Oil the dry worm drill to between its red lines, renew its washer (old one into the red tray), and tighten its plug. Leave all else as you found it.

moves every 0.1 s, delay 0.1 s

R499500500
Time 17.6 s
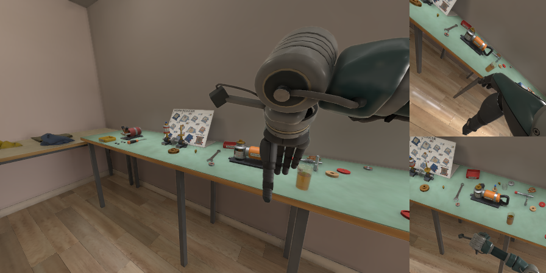C514 R536541319499600500547500588096t515488623i521606624m504606625r487607622l472604602e589514248 E528514

R499498500
R499493499e500494500
R498486499e500486500
R498479499e500480500
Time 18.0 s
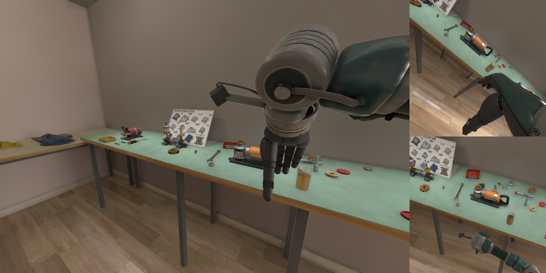C514 R536540319499600500547500588096t515488623i521606624m504606625r487607622l472604602e588515248 E528514

R498475500e499478500
R498474500e499478500
R498476499e500479501
R499478499e501479501
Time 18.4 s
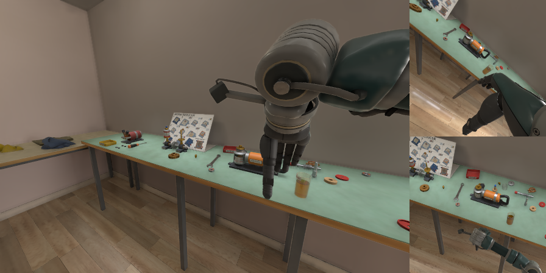C514 R536539319499600500547500588096t515488623i521606624m504606625r487607622l472604602e588514248 E528514

R499478500e501479500
R499478500e500479500
R498479499e500480500
R498481499e501481500
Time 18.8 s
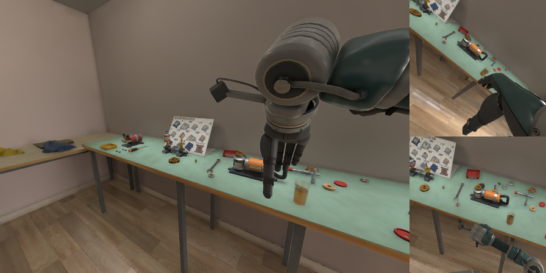C514 R536539319499600500547500588096t515488623i521606624m504606625r487607622l472604602e588514248 E528514

R498481500e501481501
R499479500e501480501
R499478500e501479500
R498479499e501479500
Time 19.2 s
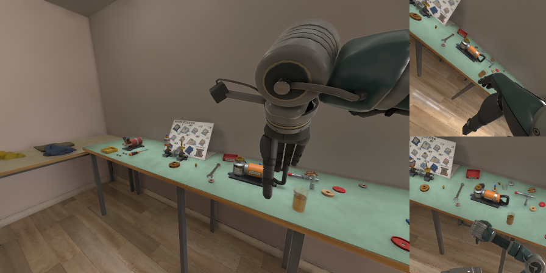C514 R536539319499600500547500588096t515488623i521606624m504606625r487607622l472604602e588515248 E528514

R498482499e501480500
R498487499e502484501
R499494500e502492501
hold
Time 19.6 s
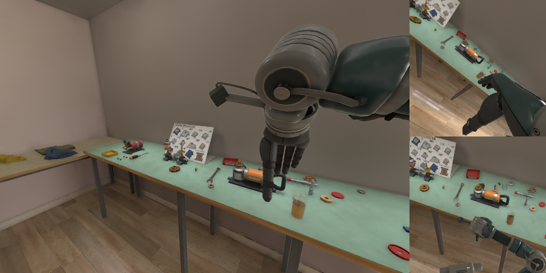C514 R536541319499600500547500588096t515488623i521606624m504606625r487607622l472604602e588514248 E528514

hold
hold
hold
B501501500
B505504500
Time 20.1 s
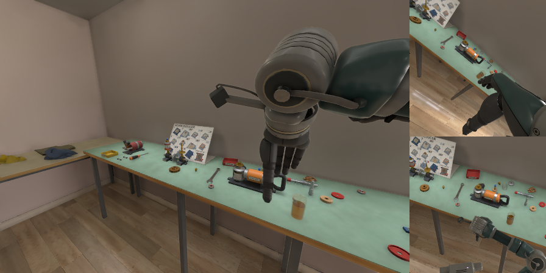C514 R536541319499600500547500588096t515488623i521606624m504606625r487607622l472604602e589514248 E528514

B510508499
B516513499
B522518499
B528522499
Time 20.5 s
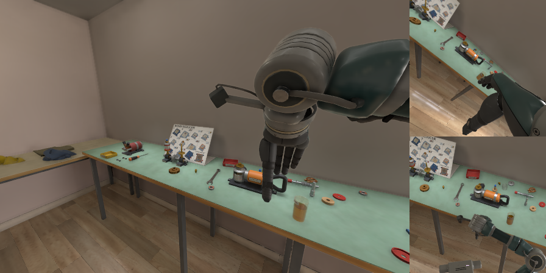C514 R536541319499600500547500588096t515488623i521606624m504606625r487607622l472604602e588514249 E528514

B533526498
B538529497
B542533497
B546536497
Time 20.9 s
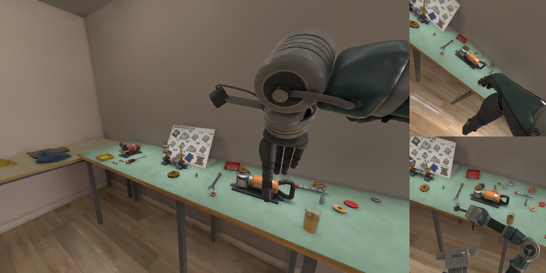C514 R536541319499600500547500588096t515488623i521606624m504606625r487607622l472604602e588514249 E528514

B549539497
B552541497
B554543497
B556544497
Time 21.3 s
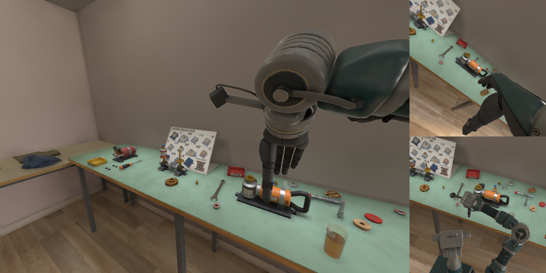C514 R536541319499600500547500588096t515488623i521606624m504606625r487607622l472604602e588514249 E528514

B557545497
B558546497
B559546496
B558546496
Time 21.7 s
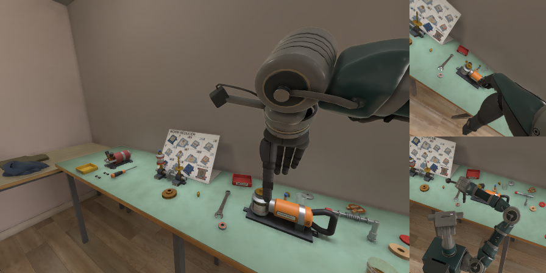C514 R536541319499600500547500588096t515488623i521606624m504606625r487607622l472604602e588514248 E528514

B557545496
B555544497
B553542497
B550539497
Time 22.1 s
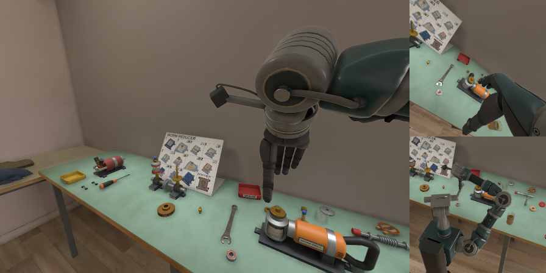C514 R536541319499600500547500588096t515488623i521606624m504606625r487607622l472604602e589514248 E528514

B546536497
B543534498
B539531498
B534527498
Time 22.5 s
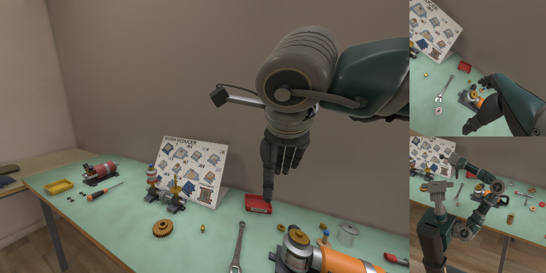C514 R536541318499600500547500588096t515488623i521606624m504606625r487607622l472604602e589514248 E528514

B529523498
B523519498
B518514499
B512509499
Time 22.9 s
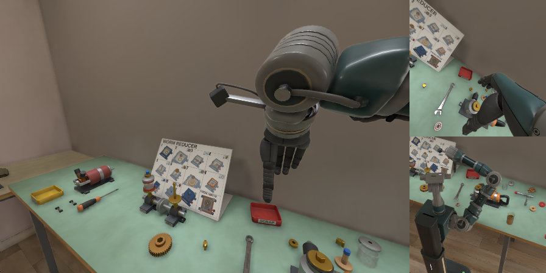C514 R536541318499600500547500588096t515488623i521606624m504606625r487607622l472604602e589514247 E528514

B507505500
hold
hold
hold
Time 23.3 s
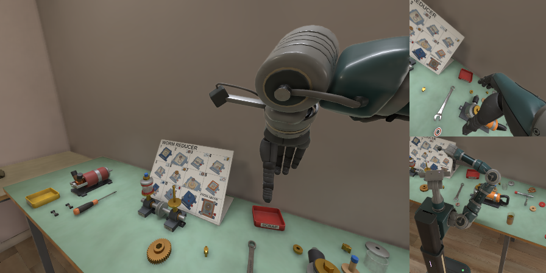C514 R536541318499600500547500588096t515488623i521606624m504606625r487607622l472604602e589514248 E528514

hold
hold
hold
hold
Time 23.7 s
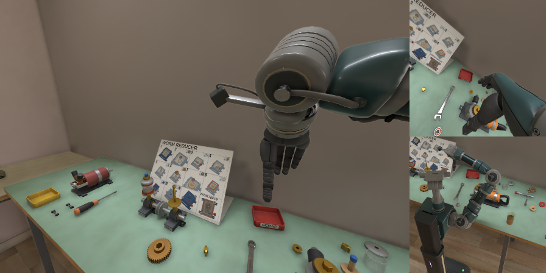C514 R536541319499600500547500588096t515488623i521606624m504606625r487607622l472604602e589514248 E528514

hold
E492504
E471514
E438530
E404547
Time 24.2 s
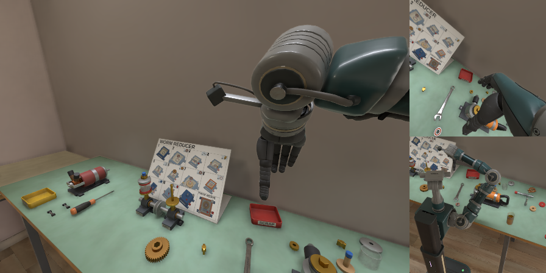C515 R533540320499600500544500590096t515488623i521606624m504606625r487607622l472604602e588514251 E526515

E376560
E360568
E359568
E372562
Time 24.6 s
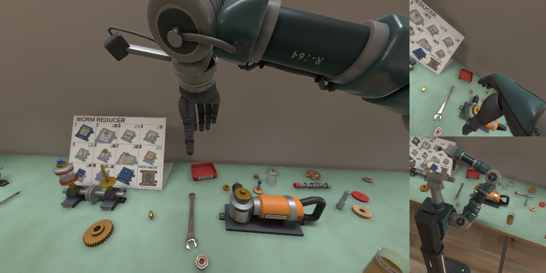C528 R488535325499600500500500600096t515488623i521606624m504606625r487607622l472604602e567508287 E500527

E399549
E435532
hold
hold
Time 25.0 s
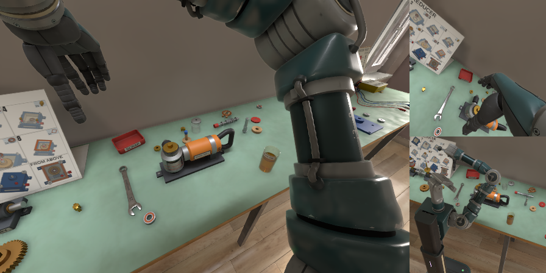C541 R444529310500600499455500589096t515488623i521606624m504606625r487607622l472604602e532502312 E473541

hold
hold
hold
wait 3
Ri501500500m501500500r500484501l500495502
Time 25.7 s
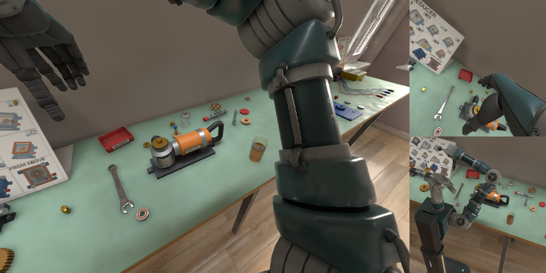C543 R440529307500600499451500587096t515488623i521606624m504606625r487607622l472604602e528502314 E470542

Ri502500500r500456492l502471507
Rm502500500r502437465l506442492
Ri502500500r503451448l507441464
Rr503476456l505465455
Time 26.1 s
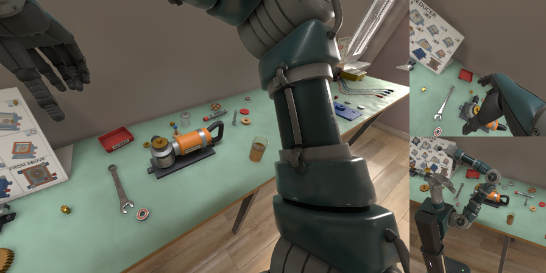C543 R440529307500600499451500587096t515488623i523605624m505606625r488551603l475560605e528502314 E470542

Rr501496478l501492466
Rl500500485
Rt500501500i500496501m500498500r500501496l501500494
R501502501500504500500t500507501i500490501m500493500
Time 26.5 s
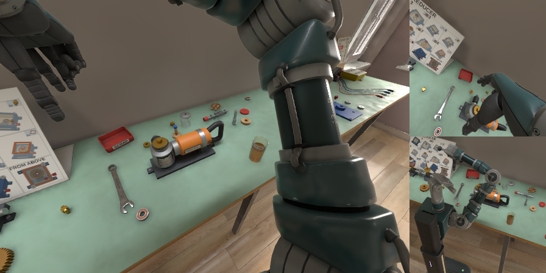C543 R440529307500600499451500587096t515488623i524605624m506606625r490540569l478539562e528502314 E470542

R503506504500508500500t500511501i500486501m500488500l500500499
R506511508500515500500t500515501i500488500m500488500
R509516512500522500500t500506500i500496500m500490500e501495496
R511519515501526500500t500505500i500498500m500495500e501489491
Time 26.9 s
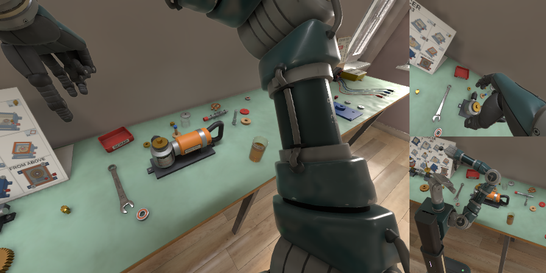C543 R442532310499600499466501594076t515501624i524590626m506594625r490540567l479539560e528502314 E470542

R512519516501527499500t500504500i500498500m500498500r500500499e500487488
R512519516500527499500t500509501i500495500m500498500r500500498l500501498e498488487
R512519516500527500500t500501500i500499500r500500499l501500500e496489488
R512519516501527500500i500501500e493489488
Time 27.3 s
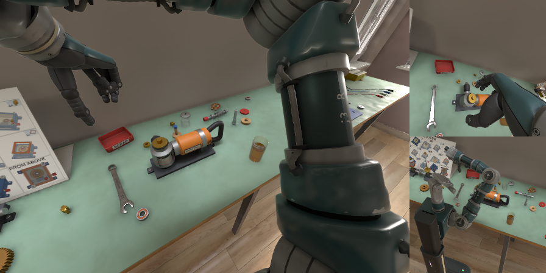C543 R447540318499600499504501600066t515507625i524587626m506590625r490540565l478539559e528497309 E470542

R512519516501527499500r500500501l500500501e491490489
R511519516500527499500e488492489
R511519516500527500500e488498495
R512519516501527500500e488504501
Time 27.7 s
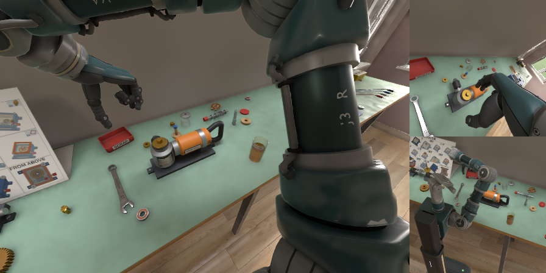C543 R453549325500600499543501590070t515504624i524589626m506589625r490540566l479539560e525493304 E470542

R512519516501527500500e488508506
R511519516500527499500e487510507
R511519515500527499500e488511508
R510518514500524500500e490511508
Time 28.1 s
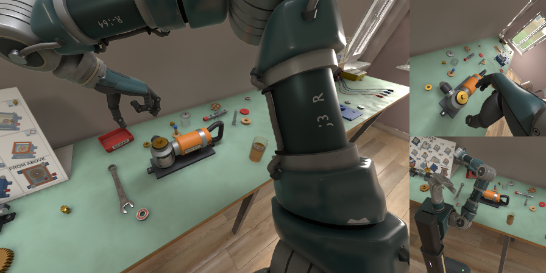C543 R458557332500600500575500567070t515504624i524589626m506589625r490540566l478539560e520495306 E470542

R509515512500521500500
R507510508500515500500
R504506504501510500500
R502503501
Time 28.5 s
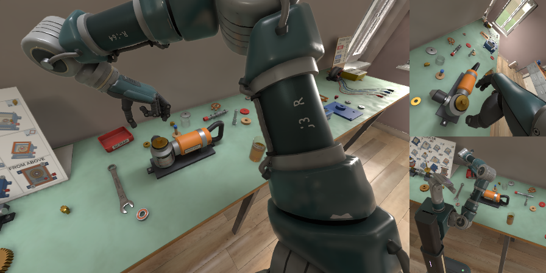C543 R461563337500600500590500544070t515504624i524589626m506589625r490540566l478539560e517499308 E470542

hold
R500499499500500500500
hold
hold
R499500498
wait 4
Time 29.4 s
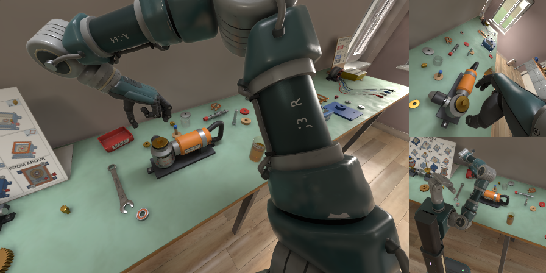C543 R462563338500600500591500541070t515504624i524589626m506589625r490540566l478539560e517499309 E470542

hold
R500499497
hold
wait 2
R500501499500508500500t500505500i500496500m500496500
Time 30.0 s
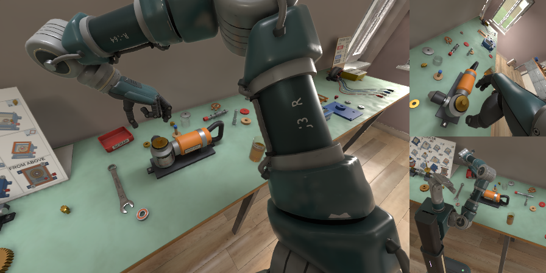C543 R462563337500600500591500541070t515504624i524589626m506589625r490540566l478539560e517499309 E470542

R500502499500517500500t500511500i500491500m500490500
R500505499500529500500t500512500i500489500m500488500
R500506499500538499500t500505500i500498500m500498500
R501508499500544499500t501519497i499491499m500492498r500500498l500500498e484513506
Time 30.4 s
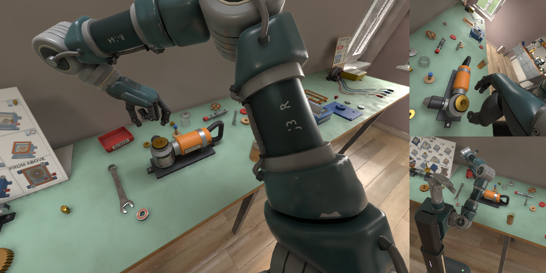C543 R462565338500600500599500512050t515514624i524580626m506579625r490540566l478539560e514501310 E470542

R501508499501545500500t500502500i500497500m500497500r499500500l501500500e488511505
R501507499501545500500t500509499i500493499m500493499r500500499l501500499e494511506
R501507499500545500500t499494501i501500500m500501501r500500501l500500501e503517514
R501507499500546500500i500501500e514524523
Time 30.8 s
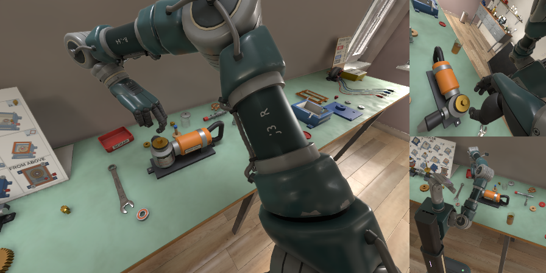C543 R462568338500600500586500449037t515522624i524575625m506574625r490540565l479539559e509506312 E470542

R501508499500546500500t500495501e522524524
R501508499501545500500
R500507498501545500500e529509513
R500507498501546500500e536511513
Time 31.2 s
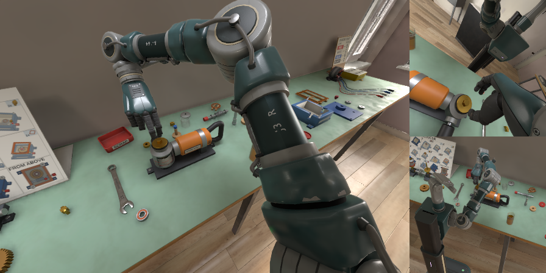C543 R462572338500600500536500407044t515518625i524576625m506577625r490540566l478539560e517514319 E470542

R501507499500546500500e541512512
R501508499500546500500e545512510
R500507498501545501500e546507505
R500508498501545501500e546506501
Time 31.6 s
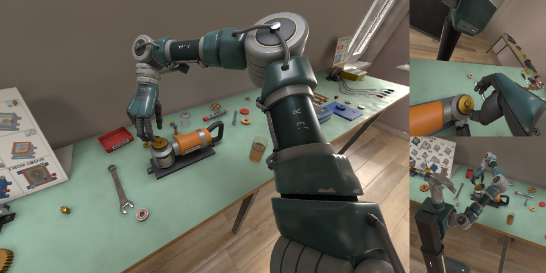C543 R463575338501600500470500405044t515517625i524576625m506577625r490540566l478539560e533518324 E470542

R500507498501545500500e543503497
R500506498501541500500e538503495
R500505498501533501500e530503495
R500503498500519501500e518502497
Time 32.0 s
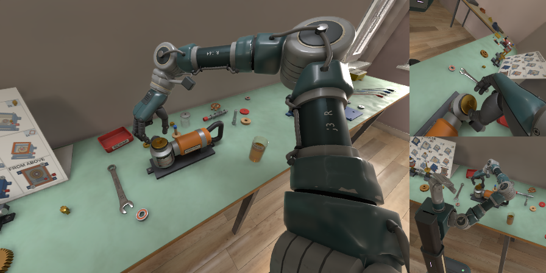C543 R463578338501600500420500439044t515517625i524576625m506577625r490540566l478539560e551518323 E470542

R500501499500507500500
R499500499
hold
R500499498500501500500
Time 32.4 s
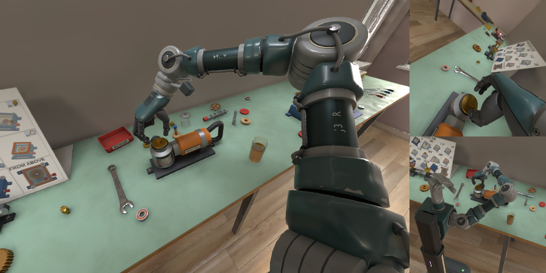C543 R463579338500600500414500449044t515517625i524576625m506577625r490540566l478539560e555519322 E470542

R500500499500504500500
R500501499501507500500e507504500
R500501498501506500500
Re504507502
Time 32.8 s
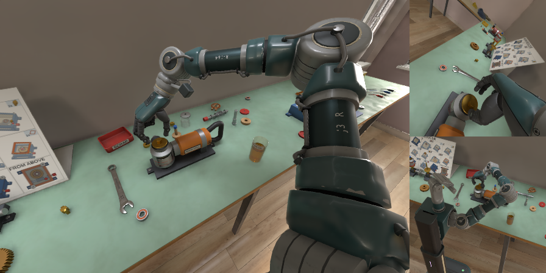C543 R463579338500600500411500455044t515517625i524576625m506577625r490540566l478539560e556519322 E470542

hold
hold
hold
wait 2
R500502499
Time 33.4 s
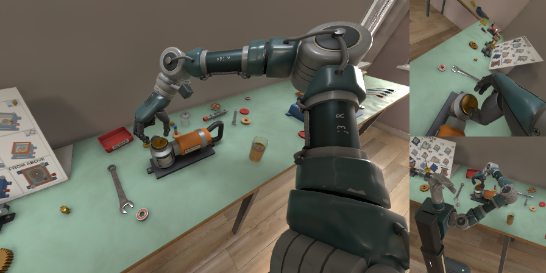C543 R463579338500600500410500456044t515517625i524576625m506577625r490540566l478539560e557520322 E470542

R501505500
R501509500
R501510500
R500509499
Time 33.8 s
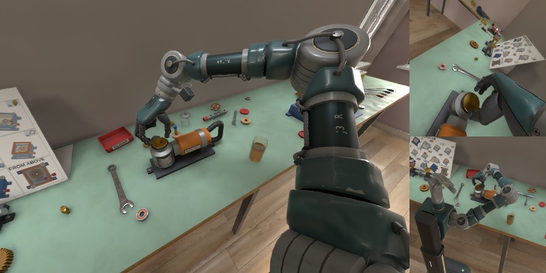C543 R463582339500600500410500456044t515517625i524576625m506577625r490540566l478539560e558521323 E470542

R500507499
R500504498
hold
hold
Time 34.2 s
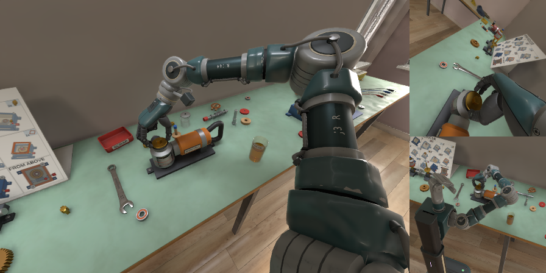C543 R463584339500600500410500456044t515517625i524576625m506577625r490540566l478539560e558522323 E470542

R499501499t500501500i500498500m500497500
Ri500495500m500495500
Rm500498500
Rt500508499i500498500m500497499
Rt501510499r500500499l501500499
Ri500498500m500497499r500500498l501500498
hold
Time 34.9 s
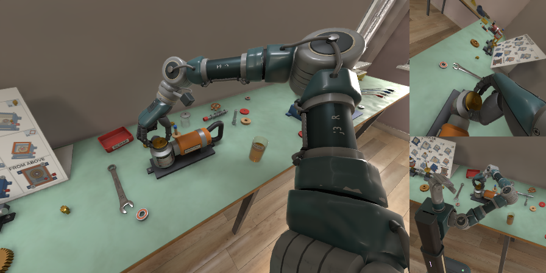C543 R463584339500600500410500456041t515518625i524574625m506575625r490540566l478539559e557522323 E470542

Rt500508499m500496499r500500498
Ri499497499l500500499
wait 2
R500503498
R499505498
R499506499
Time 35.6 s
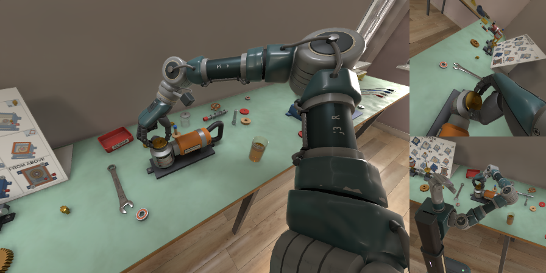C543 R463584339500600500410500456041t515519625i523574625m506574625r490540563l479539557e557522323 E470542

R500507499
R500507499499499500500
R500507499499497500500
R500507499500494500500
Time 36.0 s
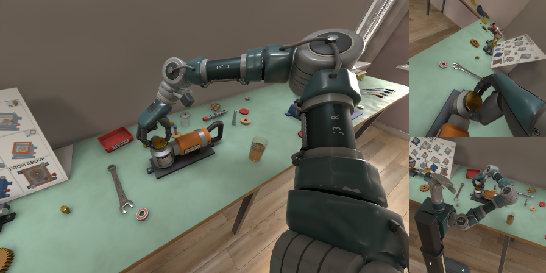C543 R463585339500600500410500455041t515518625i523574625m506574625r490540563l479539557e557523324 E470542

R500507499500489500500
R500507498500481500500
R499507499499474499500
R499507499499467499500
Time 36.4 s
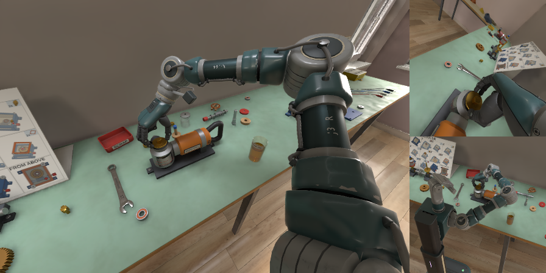C543 R463585339499600501419500442041t516518625i523574625m506574625r490540563l479539557e554525326 E470542

R499507499500462500500t499509499i500497500m500498500
R500507499500456500500
R500506499499450499500e454509506
R499506499499447499500e451508503
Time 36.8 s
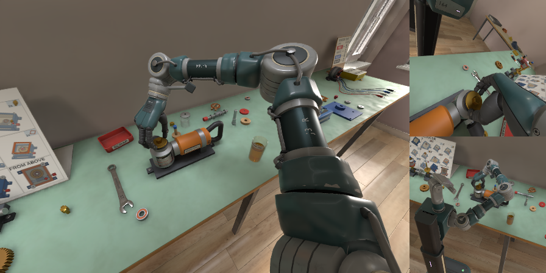C543 R463585339499600501459501409041t516518624i523575625m506575625r490540563l479539557e542529329 E470542

R499505499500446499500e454505499
R499504499500447499500e459503496
R499504499500447499500t498508499e463494492
R499504499500447499500e468484488
